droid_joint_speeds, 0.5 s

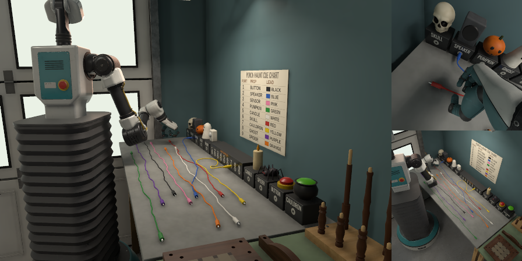R joints 1 19 110 -10 -87 80, 426 -385 39, 22 15 -96, 31 -95 -8, 10, tips 18 29 107, 18 65 108, 7 44 74, -10 41 66, -22 39 60. Torso joints 327. Base. Camera -1294 -699 419, 98 9 -19, 9 -100 -2

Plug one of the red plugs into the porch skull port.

[0.08, -0.11, -0.14, -0.05, 0.30, -0.43, 0.90, 0.000, 0.000, 0.000, 0.000, 0.000, 0.000, 0.000, 0.000, 0.000, 0.000, 0.000, 0.000, 0.000, 0.000, 0.000, 0.000, 0.000, 0.000, 0.000]
